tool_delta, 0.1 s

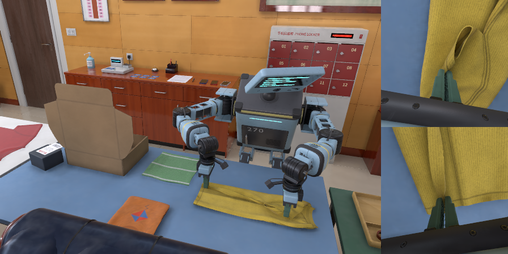R 81 751 1025, 0 100 1, -32 1 -95, 5. L 389 745 836, 1 100 0, 31 0 95, 3. Base. Camera 1536, 0 41 91, 100 -1 0

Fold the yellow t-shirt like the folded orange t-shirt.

R500499498500500500502 L500502494500500500497 B500500500
